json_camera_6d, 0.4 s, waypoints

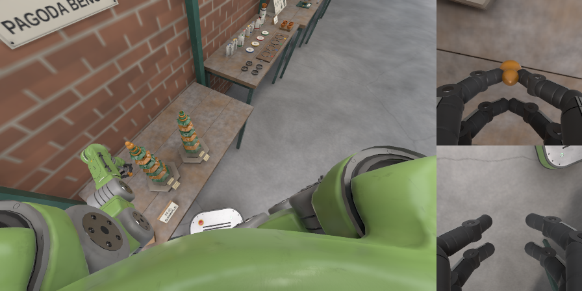R 477 181 623, 0 48 88, -98 -19 10, 36, tips 18 -26 147, 18 26 147, -18 26 146, -18 -26 146. L -549 159 868, 0 48 88, -35 82 -45, 11, tips 18 14 146, 18 -13 146, -18 -7 143, -18 5 144. Base. Camera 908, 0 -49 -87
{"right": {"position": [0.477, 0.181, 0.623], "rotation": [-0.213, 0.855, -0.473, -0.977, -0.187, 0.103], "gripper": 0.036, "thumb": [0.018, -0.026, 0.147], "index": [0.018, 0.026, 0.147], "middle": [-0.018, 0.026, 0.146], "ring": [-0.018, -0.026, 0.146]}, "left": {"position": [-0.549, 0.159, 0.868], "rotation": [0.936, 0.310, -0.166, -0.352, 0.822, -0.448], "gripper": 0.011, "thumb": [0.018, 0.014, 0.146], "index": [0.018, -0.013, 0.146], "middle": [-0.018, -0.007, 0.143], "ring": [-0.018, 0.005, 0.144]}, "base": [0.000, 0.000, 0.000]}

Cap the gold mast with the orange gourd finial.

{"right": {"position": [0.477, 0.181, 0.623], "rotation": [-0.213, 0.855, -0.472, -0.977, -0.187, 0.102], "gripper": 0.036, "thumb": [0.018, -0.026, 0.147], "index": [0.018, 0.026, 0.147], "middle": [-0.018, 0.026, 0.146], "ring": [-0.018, -0.026, 0.146]}, "left": {"position": [-0.541, 0.085, 0.720], "rotation": [0.936, 0.307, -0.170, -0.351, 0.821, -0.450], "gripper": 0.000, "thumb": [0.018, 0.005, 0.142], "index": [0.018, 0.000, 0.140], "middle": [-0.018, 0.000, 0.140], "ring": [-0.018, -0.001, 0.141]}, "base": [0.000, 0.000, 0.000]}
